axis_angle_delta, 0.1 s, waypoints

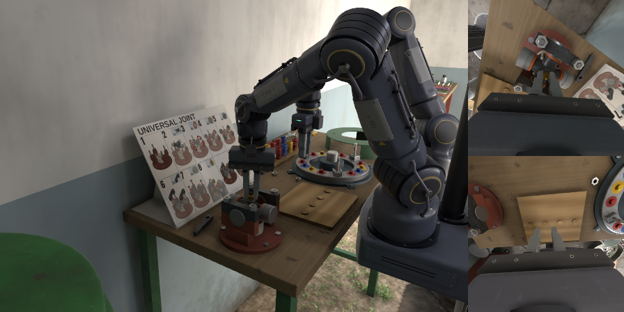R 371 43 1027, 0 0 -100, 1 -100 0, 22. L 400 290 975, 0 0 -100, 90 43 0, 12. Base. Camera -43 1003 1375, 54 -77 -34, -82 -58 1

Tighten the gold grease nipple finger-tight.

right position: 0.0 0.0 0.0
left position: 0.0 0.0 0.0; rotation: 0.00 0.00 -1.00 31.0; gripper: 0.8
base: 0.0 0.0 0.0
